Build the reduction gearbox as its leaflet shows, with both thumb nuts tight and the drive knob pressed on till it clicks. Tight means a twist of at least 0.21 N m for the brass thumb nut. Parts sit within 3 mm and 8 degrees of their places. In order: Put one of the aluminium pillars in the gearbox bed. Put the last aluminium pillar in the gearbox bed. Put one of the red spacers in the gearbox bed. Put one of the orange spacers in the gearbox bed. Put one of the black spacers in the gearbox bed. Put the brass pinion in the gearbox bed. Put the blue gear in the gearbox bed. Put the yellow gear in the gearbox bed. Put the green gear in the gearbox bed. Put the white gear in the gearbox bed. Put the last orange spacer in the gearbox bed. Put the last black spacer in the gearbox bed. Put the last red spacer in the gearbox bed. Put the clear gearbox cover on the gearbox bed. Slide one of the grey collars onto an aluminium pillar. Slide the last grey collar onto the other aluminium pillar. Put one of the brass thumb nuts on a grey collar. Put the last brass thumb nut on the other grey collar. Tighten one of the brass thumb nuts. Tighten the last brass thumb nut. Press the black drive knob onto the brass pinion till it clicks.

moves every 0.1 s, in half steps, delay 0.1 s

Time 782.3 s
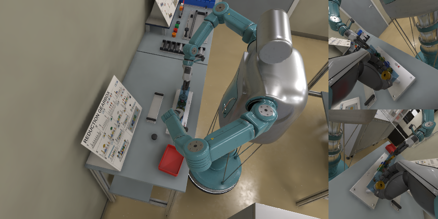C555 R547766479500600501485501401031t514524625i521570626m504570626e592684549 L532766411500600500467500406031t515477625i521430626m504431625e540686329

R500498500498450498500 L500500500500450500500e501458496
R500500500498450500500 L502500500500450500500e503474495
R500500500500450502500 L502498502500450500500
R500500498502444500500 L502500500500444498500
R500500500502436500500 L500500500500436500500
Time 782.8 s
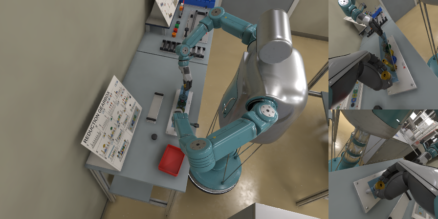C555 R547766479500600500531500405031t515524625i521570626m504570626e586689545 L532766411500600500512499401031t515477625i521430626m504431625e541680327

R498500500500432500500e456504459 L498500498500432500500
R498500500500422500500 L496500501500420502500
R498500500500406500500e442500435 L496500501498404502500
R498502500500394500500 L496500501500392502500
R498500500502390502500e449492427 L498500500500388502500e476566567
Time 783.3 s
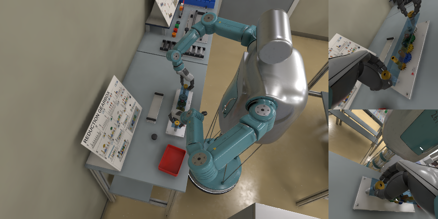C555 R547766479500600499587499451031t515524625i521570626m504570626e574691532 L532766411501600499575499434031t515477625i521430626m504431625e546696323

R500500500502388502500e453484428 L500500502500388502500
R498500500502388500500e463476436 L500500502498388502500
R498500500502414500500 L500500502498412500500
R500500500500456500500 L502500502498456500500
hold
